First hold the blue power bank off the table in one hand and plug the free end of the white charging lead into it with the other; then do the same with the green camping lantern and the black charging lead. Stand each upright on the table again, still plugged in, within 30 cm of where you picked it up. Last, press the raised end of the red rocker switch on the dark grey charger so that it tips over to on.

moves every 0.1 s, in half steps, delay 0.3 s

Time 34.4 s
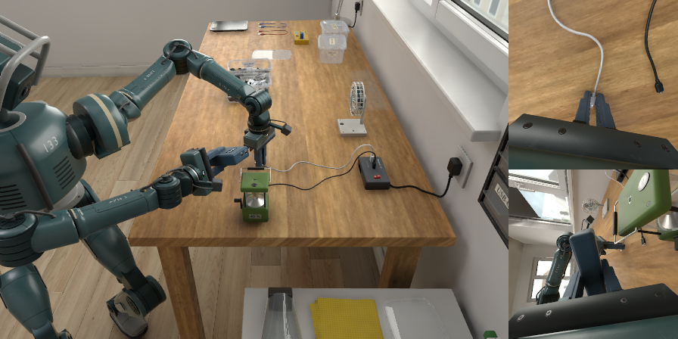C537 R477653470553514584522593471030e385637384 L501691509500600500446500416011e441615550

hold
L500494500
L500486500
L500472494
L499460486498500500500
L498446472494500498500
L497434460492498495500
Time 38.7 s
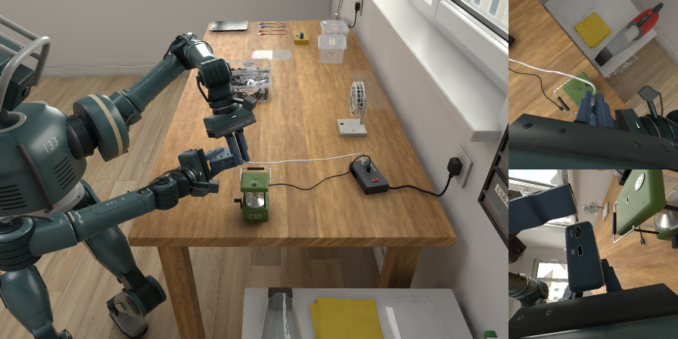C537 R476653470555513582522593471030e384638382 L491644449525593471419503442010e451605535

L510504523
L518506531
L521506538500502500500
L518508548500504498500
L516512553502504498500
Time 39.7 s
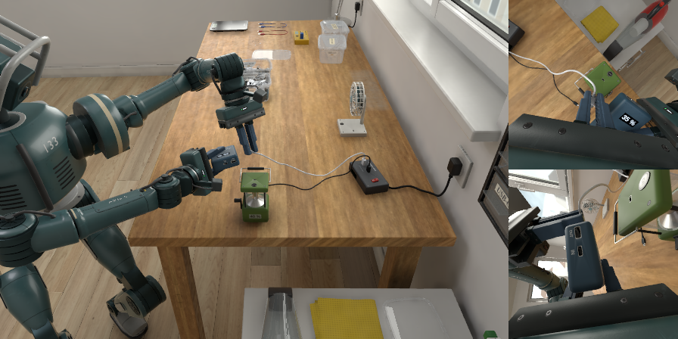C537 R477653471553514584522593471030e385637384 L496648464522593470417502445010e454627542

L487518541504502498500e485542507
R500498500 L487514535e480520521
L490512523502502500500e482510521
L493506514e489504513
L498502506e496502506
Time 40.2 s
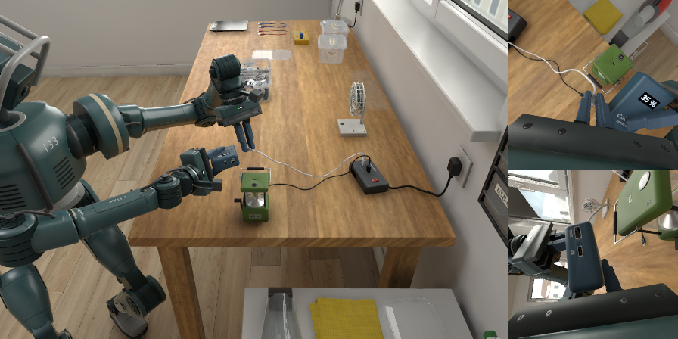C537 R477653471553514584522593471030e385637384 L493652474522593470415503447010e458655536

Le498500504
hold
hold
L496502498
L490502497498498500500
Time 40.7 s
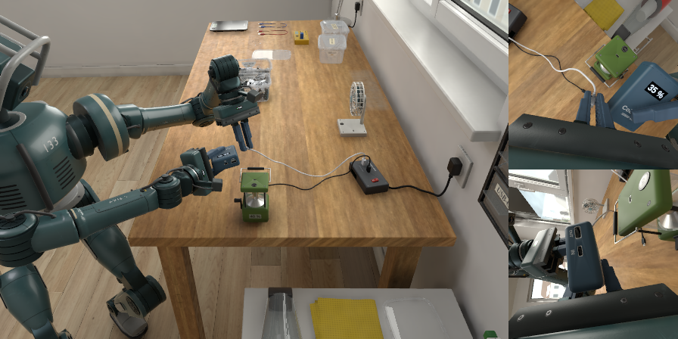C537 R477653471553514584522593471030e385637384 L492654477522593471415504448010e455657539

L486504501498494502500e494506506
L482506505498490504500e491504509
L481508509498486506500e489506511
L481508511496482506500e487508511
L481508513495478508500e485508515
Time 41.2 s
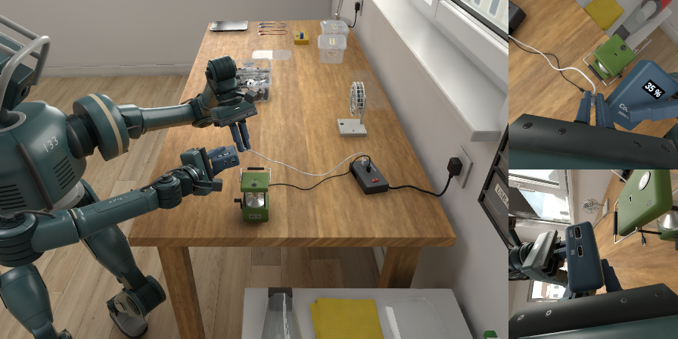C537 R477653471553514584522593471030e385637384 L490654477522593470416502445010e454657539

L477510512495478510500e485508513
L475512510495478510500e485508513
L473512510495478512500e485508513
L471512508495478512500e485508511
L469512506495478512500e487508507
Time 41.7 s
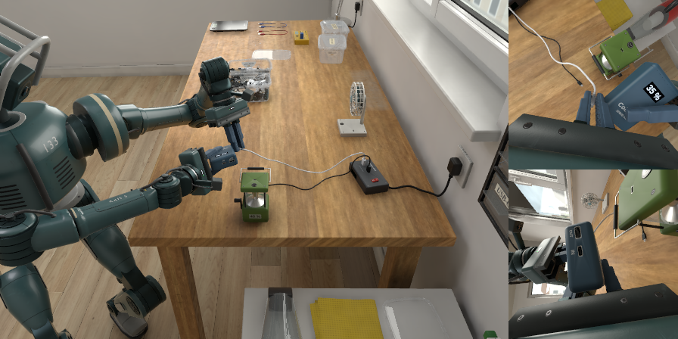C537 R475653472549515586522593471030e385637384 L486656480524592470428496431010e451659542

L470510504497480512500e489508509
L472510502497482512500e491506507
L472508502495484510500e489506507
L472508500495484510500e489506509
L474508500497488510500e491504507
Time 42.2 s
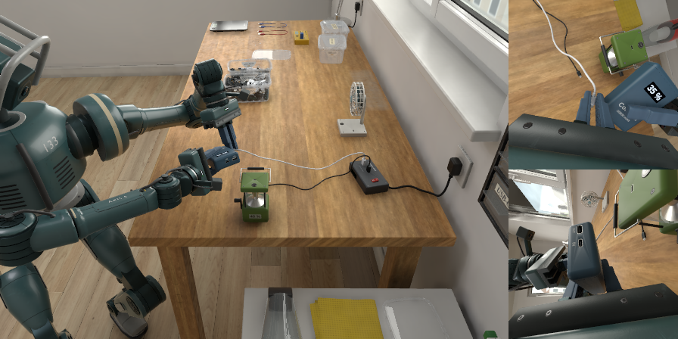C537 R474653471549515586522593471030e385637384 L482658482524593471446488417010e448661545

L480506498497492508500e494504506
L492502503500500504500e496502504
L501498508502510500500e496498506
L517494507502516498500e497486508
L538488505502516496500e503472508
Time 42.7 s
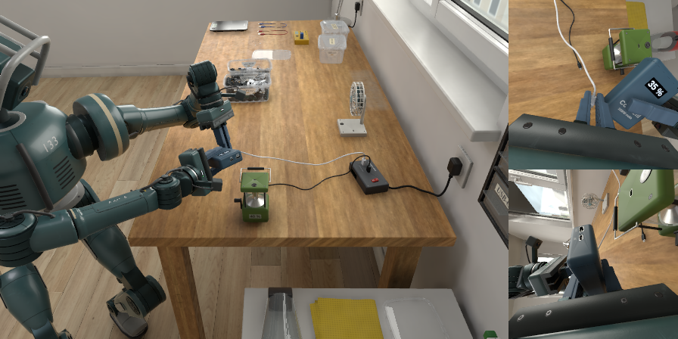C537 R475653471550515586522593471030e385637384 L478659483523593471458482411010e445662546

L555480490502512496500
L564472475502508496500
L571468463
L573468457
L568468453
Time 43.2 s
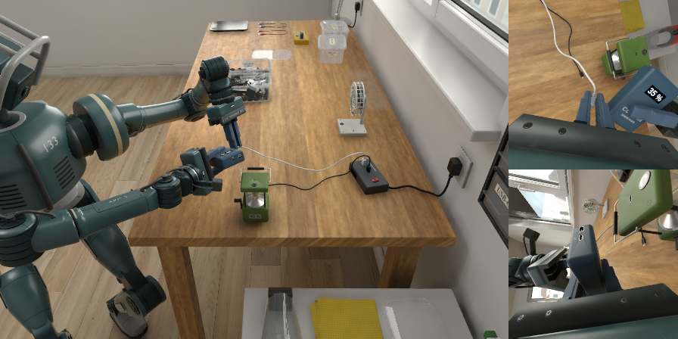C537 R477653471553514584522593471030e385637384 L487656483521593470448485416010e446657548

L558470450
L538472447
L516478443
L494482443
L478488446
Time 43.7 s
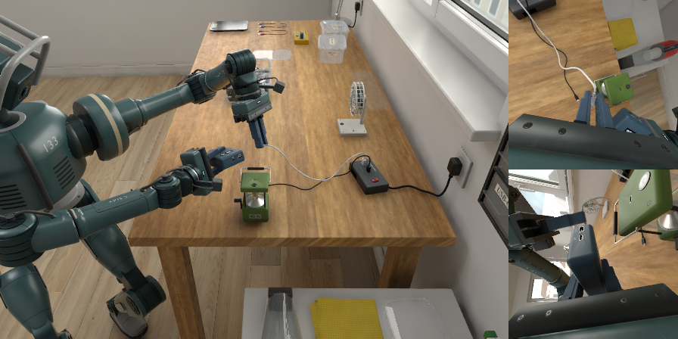C537 R477653471553514584522593471030e385637384 L504648471521593471447486416010e456638541

L469494458
L468498472
L473500484
L483500491
L492500495
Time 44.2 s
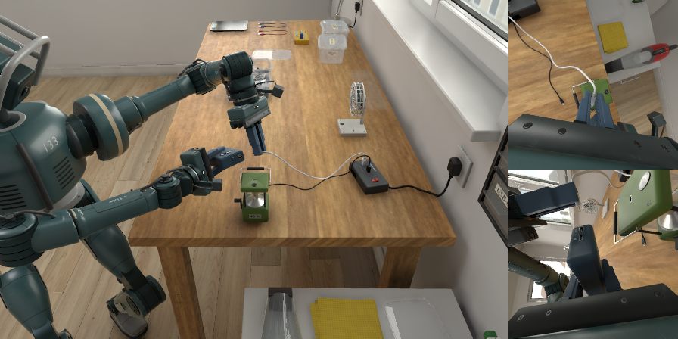C537 R477653471553514584522593471030e385637384 L501645458522593471447486416010e459626536

hold
hold
hold
R500500500502500500500 L496500496504506500500
R500500500504500502500 L495502488508510499500
R500498500508500505500 L492504479512516499500
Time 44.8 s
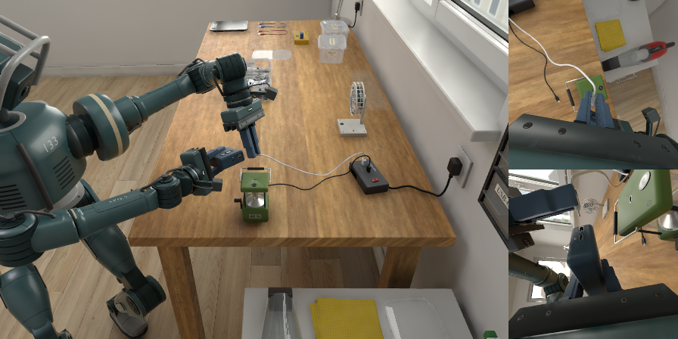C537 R477653471553514584522593471030e385637384 L498645456522593470447486416010e459626535

R500498500510500505500 L490506475514522499500
R500500500512500505500 L486510473514526499500
R500500498512498507500 L482512475516528499500
R500500498512498507500 L479512480516526499500
R502500500510500505500 L479512484514524501500
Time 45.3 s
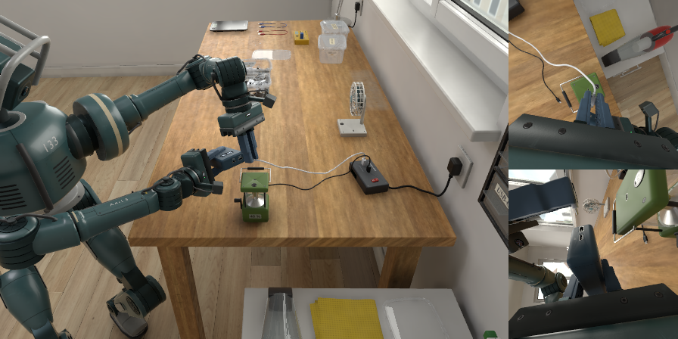C537 R477653471553511584519595476030e385639384 L496646452519595476436494423010e460621531

R502500502508500505500 L483510489510520501500
R500498500506500502500 L486508493508514501500
L492504497504508500500
hold
R500500502500500500500 L500500500
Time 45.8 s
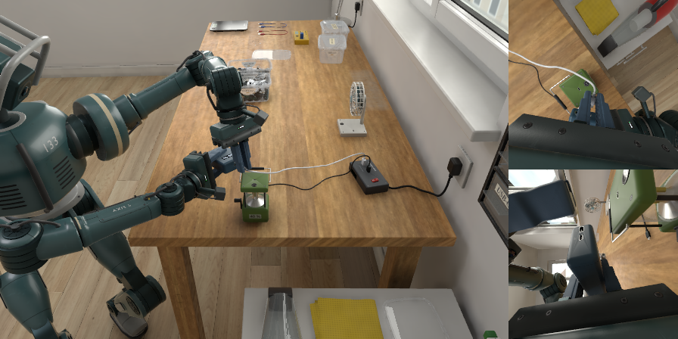C537 R477653471552506585514598484030e385643384 L491649447514598484421502438010e462615526

hold
R500500500
hold
L500500502
L498500506502500498500e502508502
R500498500 L495500512
L493502514502498498500
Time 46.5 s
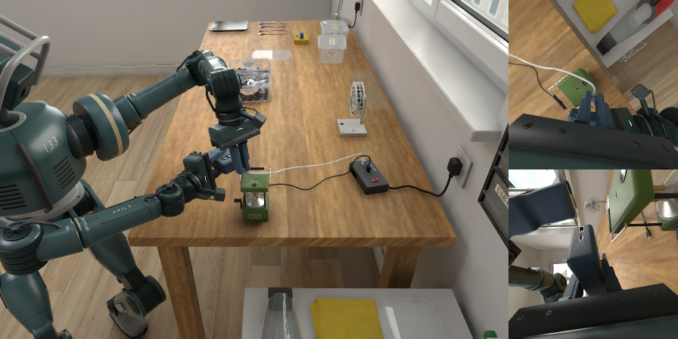C537 R477653471552506585514598485030e385643384 L491649447514598485420502440010e462614525

L493500514502498498500
L493500510
hold
hold
hold
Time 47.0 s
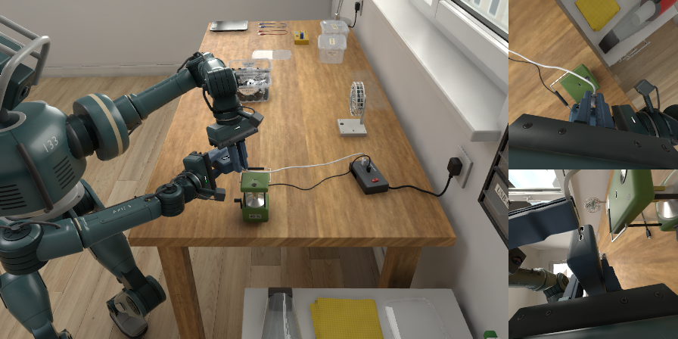C537 R477653470552506585514598485030e385643384 L489650450515598487420504440010e462616527

L500502500
hold
L498502502
L496500504
hold
L498500500
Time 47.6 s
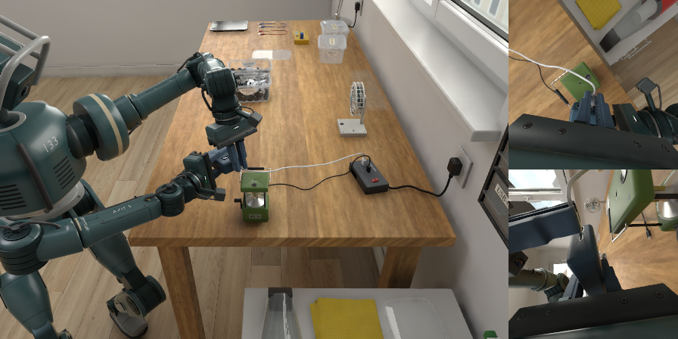C537 R477653471552506585514598485030e385643384 L489650450515598487420505440010e462617527

hold
L498500500
L500500502
L502500504
hold
L500500502
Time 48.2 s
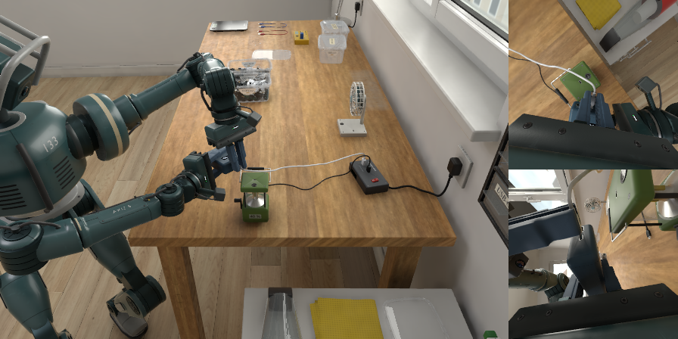C537 R477653471552506585514598485030e385643384 L489650451516598487420505440010e462617527

L496502504
L491502507
hold
hold
hold
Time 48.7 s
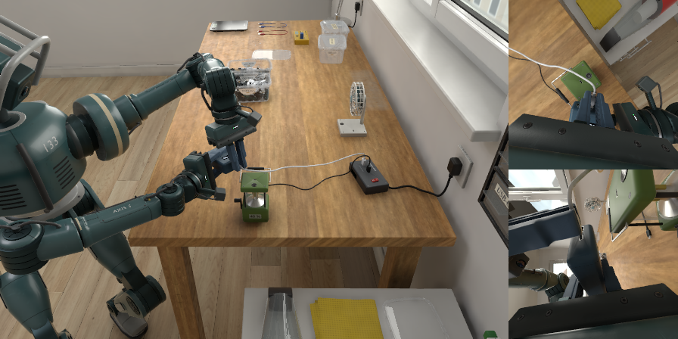C537 R477653471551506586514598485030e385643385 L489650451516598487420505440010e462617528

L493502508
L489504513502500502500
L487506517
L485506517504500504500
L487506515506500504500
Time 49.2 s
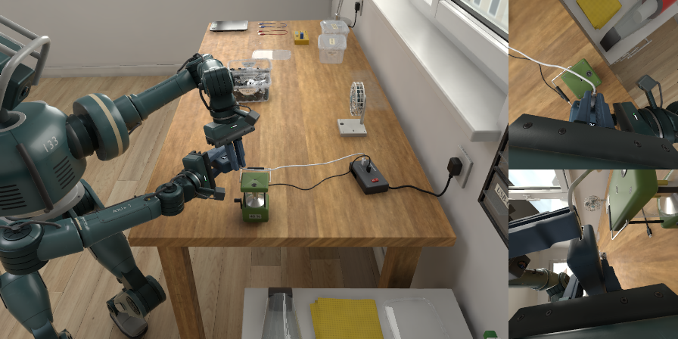C537 R476653472551506586514598485030e385643385 L488650452516598487420505440010e461618529

hold
L496504502
L500502496502500502500
L505500488
L507498486500500502500
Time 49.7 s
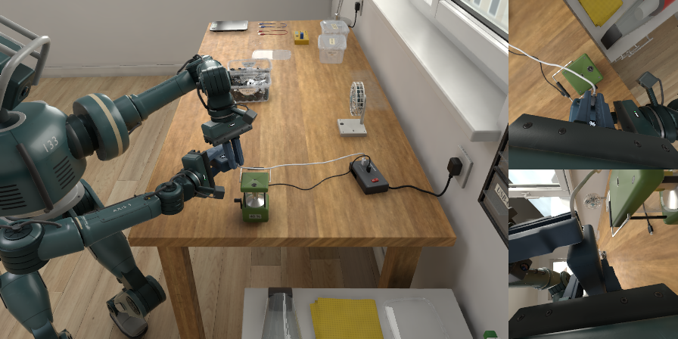C537 R476653473550506586514598485030e385644385 L486650454516598487421505440010e461620531

L507498490
hold
hold
hold
L500500498500500498540
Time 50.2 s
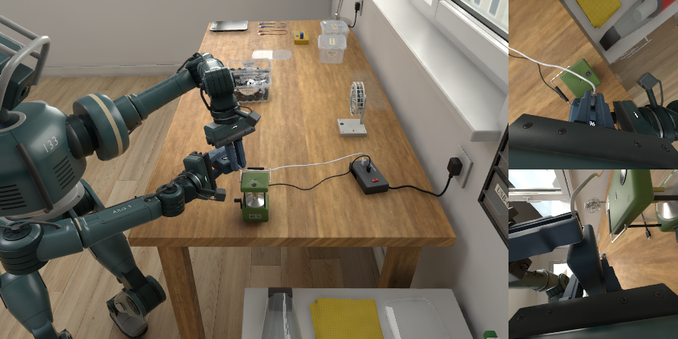C537 R477653470552506585513598485030e385643385 L488650452515598487420504440010e461618528

L500500498500500498540
L500498500500500498540
L500498500500500500540
L500500500500500500540
L500500500500500500540
L500500500500500500533
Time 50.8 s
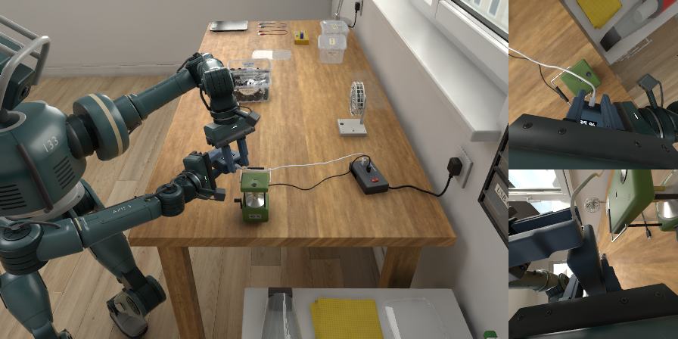C537 R477653470552506585514598485030e385643384 L488650452516598487421505439034e461617528

hold
hold
hold
hold
hold
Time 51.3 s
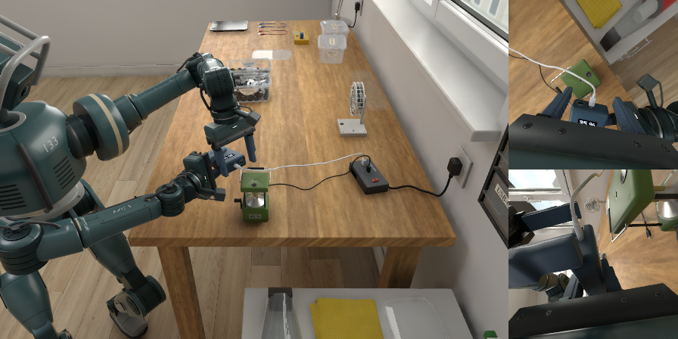C537 R477653470552506585514598485030e385643384 L488650452516598487421505440079e461617528

L498500502502500502500
L498502502506500504500
L498504504513500509500
L493506508519500515500
L491506511525500520500
L491508511528500522500e511480459
L491508511528498522500e509476455
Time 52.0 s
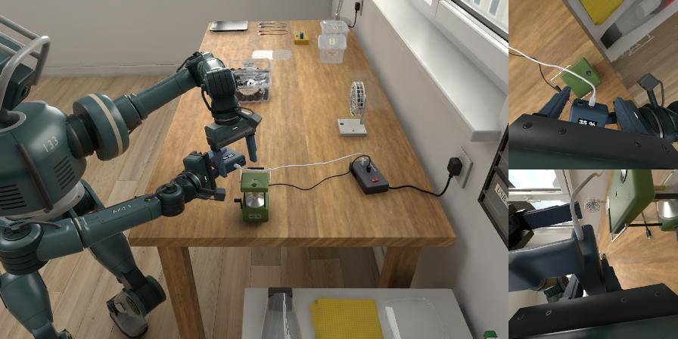C537 R477653471552506585514598485030e385643384 L488650452512599492420505440080e462616526

L491506511528498522500e503468456
L491504511528500522500e499462454
L491504511530500522500e500466450
L493506512529500520500e498468450
L493504510527500520500e496470450
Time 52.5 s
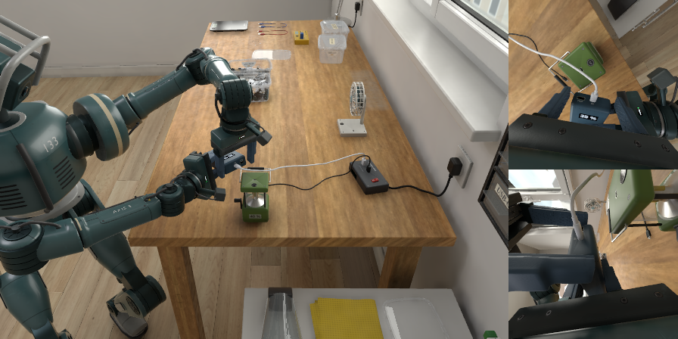C537 R477653471552506585513598485030e385643384 L486652455492599515420503440080e464609516

L493502508523498518500e495476456
L496502506515498511500e496484468
L498500504510500507500
hold
hold
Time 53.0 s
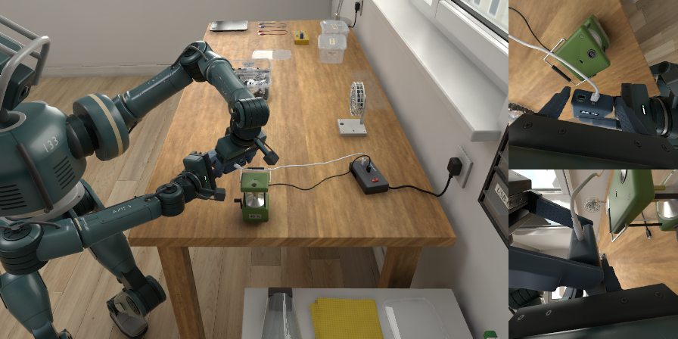C537 R477653471552506585514598485030e385643384 L484653457474589538420502440080e463601503

hold
L500500500500500500460
L500500500500500500460
L500500500500500500460
L500500500500500498460
L500500500500500500490
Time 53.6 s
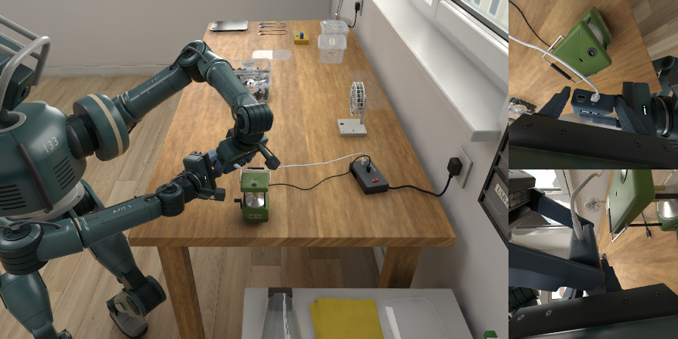C537 R477653471552506585514598485030e385643384 L483653458471586542420502440079e463600501

L500500500500500500490
L500500500500500500490
hold
hold
hold
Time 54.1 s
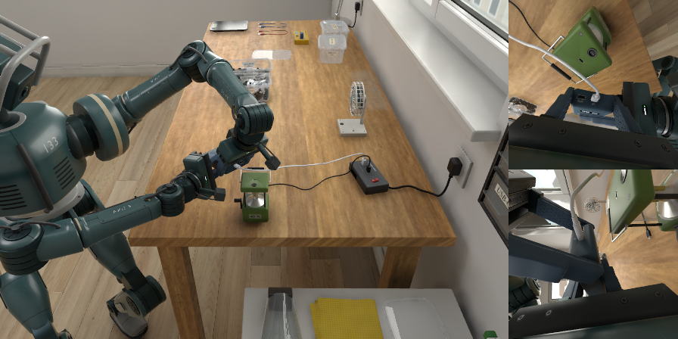C537 R477653471552506585514598485030e385643384 L483653458471586542420502440068e463600501

hold
R500498500500500500524
hold
hold
L498498500500500500500
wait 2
R496500496
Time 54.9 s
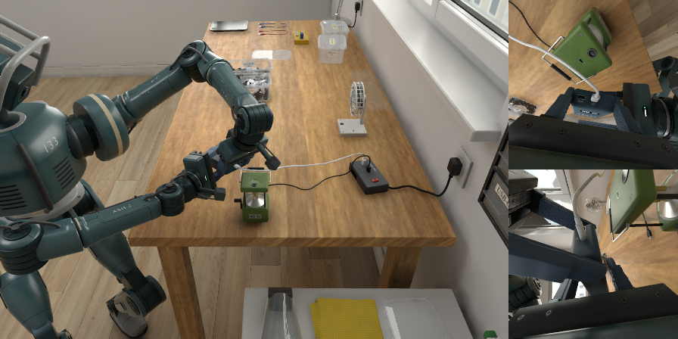C537 R477653471552506586514598485054e385643384 L483654458471586542420502440068e463600501

R491500487
R484498475
R477498462
R472496452
R468496447 L500498500
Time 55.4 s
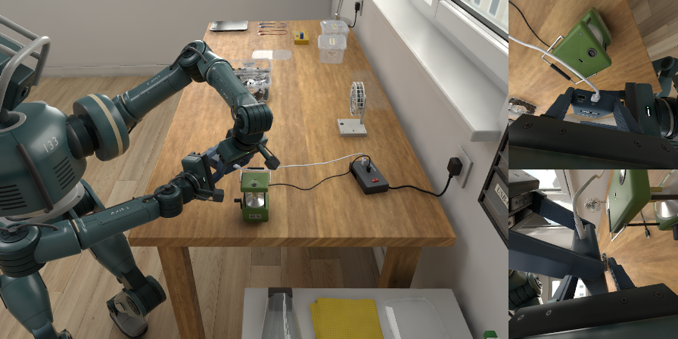C537 R476653469552506585514598485054e384643383 L483654458471586541420502440068e463600501

R470496452 L504496504498500498500
R477498462 L511492511496500496500e493492512
R486498479 L522488522490500493500e488484523
L534480533487498489500e479478537
R498500498 L547476548481498485500e472476552
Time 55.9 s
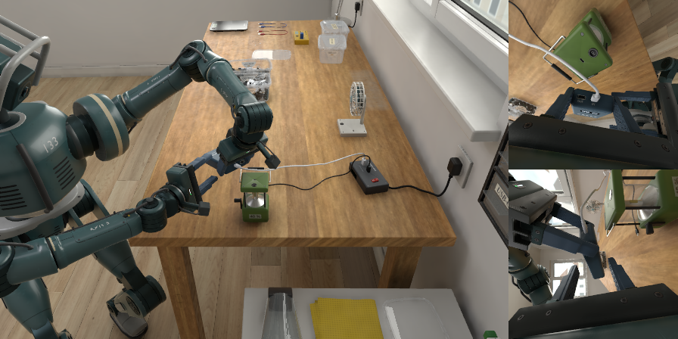C537 R469652457552506585514598485054e378643370 L484653459472587540420502440068e463600502

L560472559475500480500e469484566
L567476563472500478500e471496572
L569484565472498478500e478516577
L571492566472498478500e486536577
L571500568472498478500
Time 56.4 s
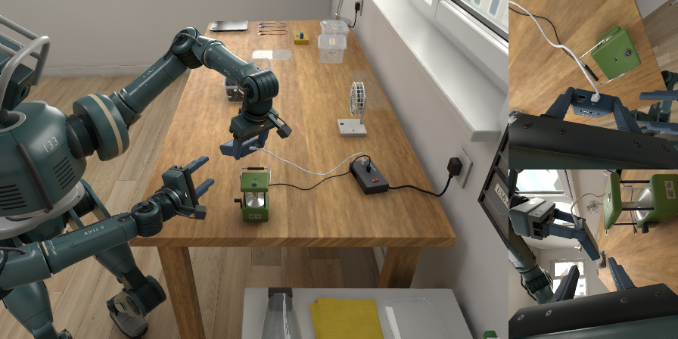C537 R467652455552506585514598485054e376642368 L495648470485596524421503439068e457595513

L569504567472498478500
L569504567470498478500
L571504568470498476500
L571504568472498476500
L569504565472498478500e489560533
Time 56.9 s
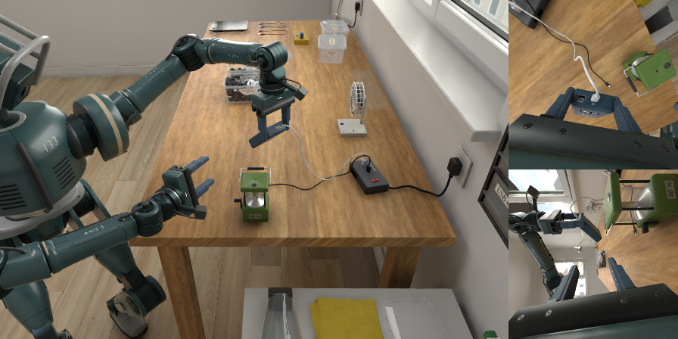C537 R467652455552506585514598485054e376642368 L513648488505600498422502437068e453606533

L567504565472498478500e482534529
L567502567472498478500e482520523
L567506567472498478500
L565514565472498478500
L561522563474498478500
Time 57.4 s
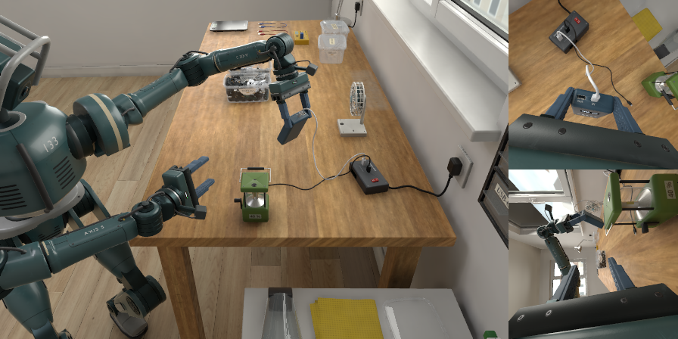C537 R467652455552506585514598485054e376642368 L531650505526592471423502436068e451624544

L558528561475498480500
L554534556477498482500
L545538545481498485500
L533540535485498487500
L522536524491498491500
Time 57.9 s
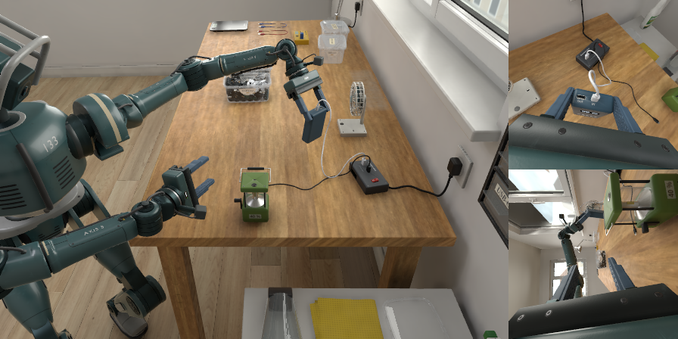C537 R467652455552506585513598485054e376642368 L547656522542576451424500435068e450629547

L513532513
L504528502498500500500
L500520502
L498512502
L498506500
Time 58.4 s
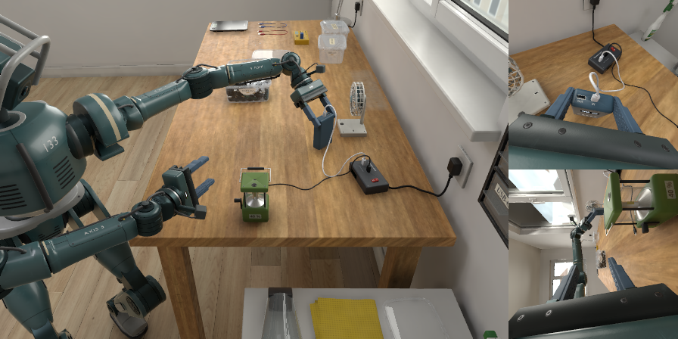C537 R468652455552506585513598485054e376642368 L554666528549567444425500434068e454634543

hold
hold
L500504498500500500524
hold
hold
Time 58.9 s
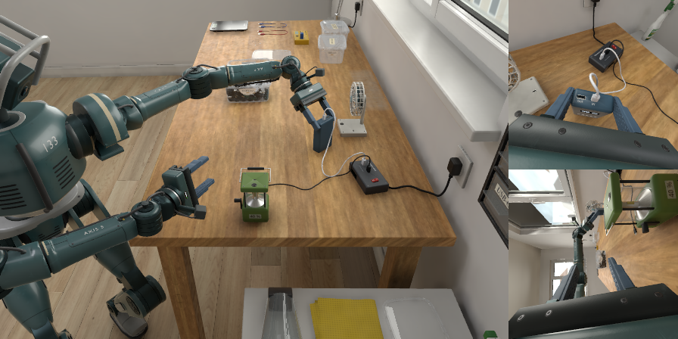C537 R467652455552506585514598485054e376642368 L554668529549567444425500434068e453634544

hold
L500500502
L496494506
L491486509
L485476519
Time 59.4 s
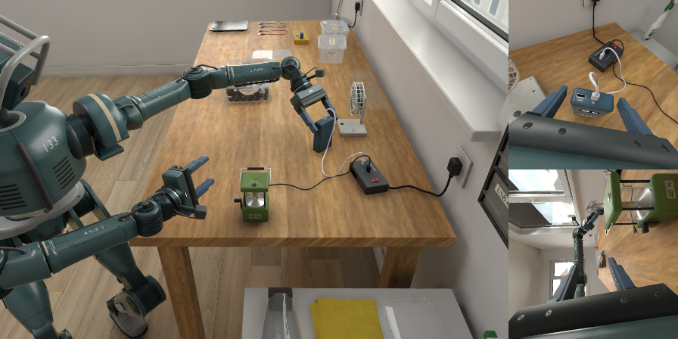C537 R467652455552506585514598485054e376642368 L554668528549567444425500434092e453634544

L478468526
L468460532500502500500
L460458529498504500506
L451464514494508498500
L440476495490512497500
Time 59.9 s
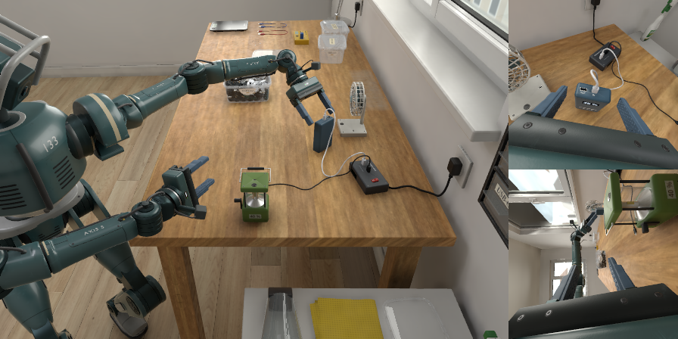C537 R467652455552506585514598485054e376642368 L550663533549567444425500434092e450631546

L424492474484518495500
L413504455480522495500
L406512443476524494500
L402516436477528492500
L407516433477528492500
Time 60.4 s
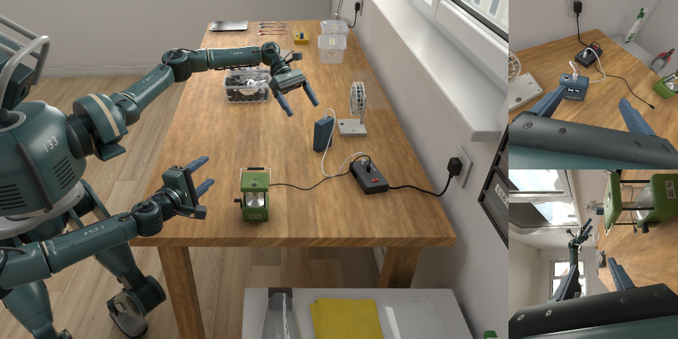C537 R467652455552506586514598485054e376642368 L534657532545560434418497442098e437624555

L413514427477528492500
L426514418475528492500
L439514409475530492500
L456516398477530492500
L466514391477530492500
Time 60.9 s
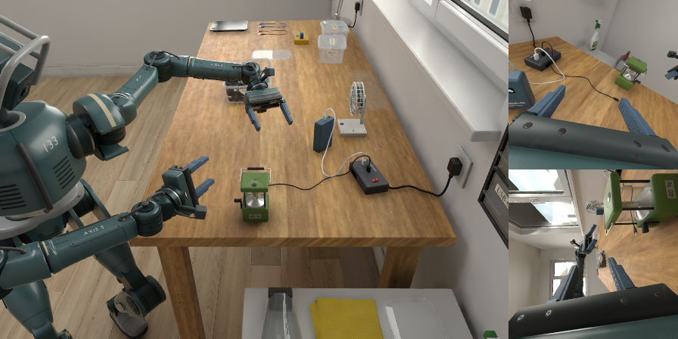C537 R467652455552506586514598485054e376642368 L511660514531541414407494464098e420628564

L472514390477528492500
L474514392477526492500
L477512404479524492500
L480510420482520495500
L486508443486514495500e538518479
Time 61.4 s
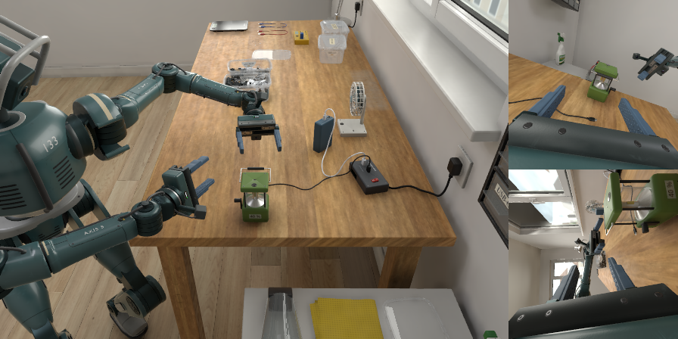C537 R467652455552506585514598485054e376642368 L501664487509518402401496490098e424638563

L491506461492510497500e521514488
L495504482e515506491
L498502494498502500500
hold
hold
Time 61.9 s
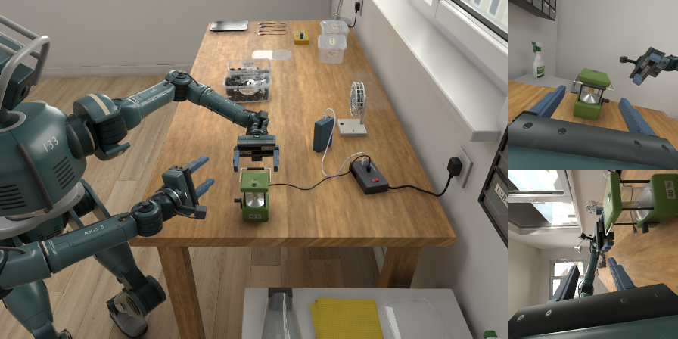C537 R467652455552506585514598485054e376642368 L497666470495506400400500505098e435643558

L500502496
L501506488502500500488
L500508476
L499508466500500500500
L497506454
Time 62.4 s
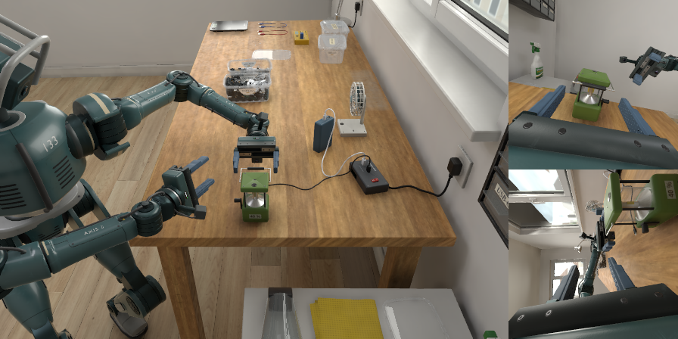C537 R467652455552506585514598485054e376642368 L497667469495505400400500505098e436643558

L498506448
L498504446
L498504450
L497502458
L496502468
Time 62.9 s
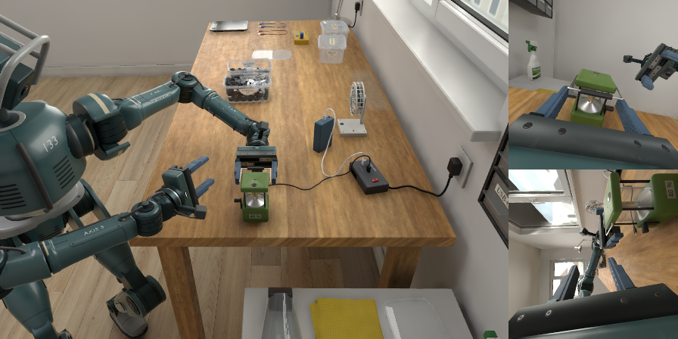C537 R467652455552506585514598485054e376642368 L497669458495505400400500505086e440643555

L498500480
L499500490
L500500496
hold
hold
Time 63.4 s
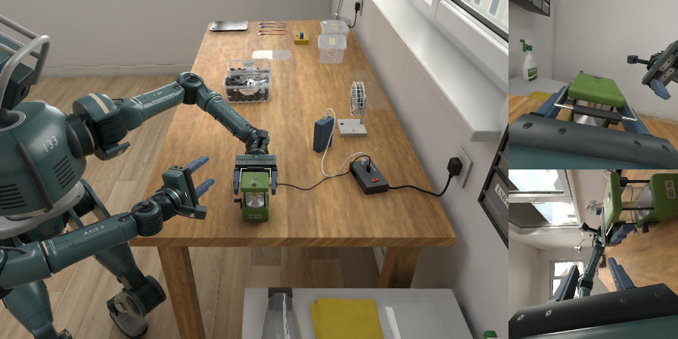C537 R467652455552506585514598485054e376642368 L496669449495505400400500505086e445642551

L502500500500500500460
L502500500500500500460
L500500500500500500460
L500500500500500500460
L500500500500500500460
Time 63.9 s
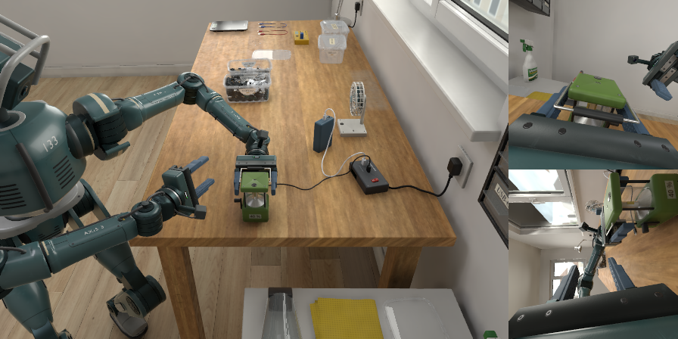C537 R467652455552506585514598485054e376642368 L496669449495505400400500505079e446642551

L500500500500500500460
L500500500500500500490
L500500500500500500490
L500500500500500500490
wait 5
R504504500494504494500
R508510499483510485500e500484498
R512514495472516476500
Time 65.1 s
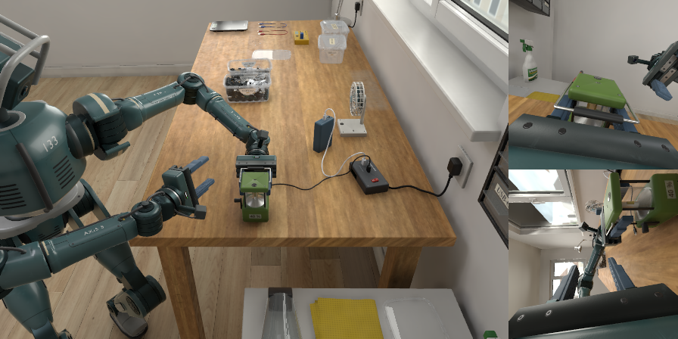C537 R467652455552506585514598485054e376642368 L496669449495505400400500505057e446642551

R515518489458520467500
R515520483449524460500
R514522477441526457500
R510520471435528455500e494462496
R507516462433526457500e494468496
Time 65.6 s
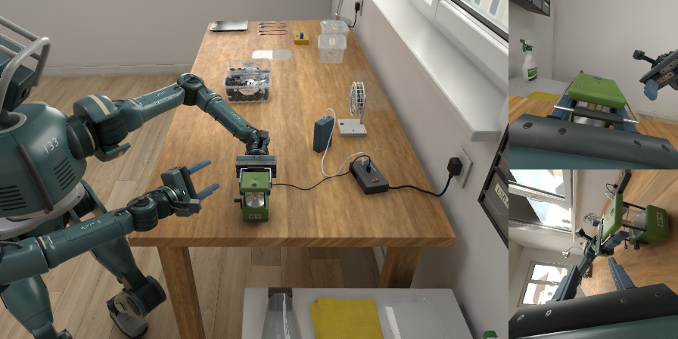C537 R470655453564513576529587460054e376639367 L496669449495505400400500505057e445643551

R501512460435524463500e494472496
R497506460440522467500e494476496
R495504465450518474500
R496502472463512481500
R497500486479508488500e498492500
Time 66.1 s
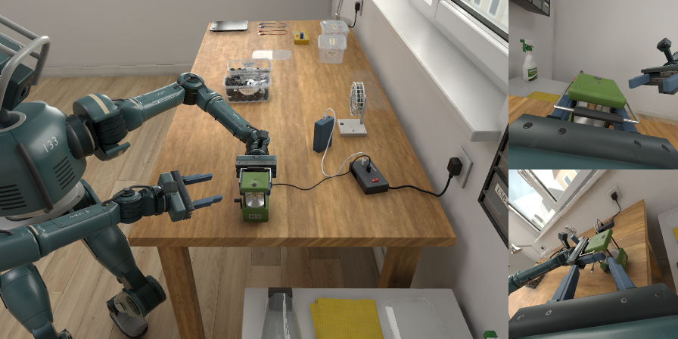C537 R472660445585520549540536416054e374631366 L496669449495505400400500505057e446642551

R498498494
R500500500
hold
hold
R500500500500500500540 L500494500
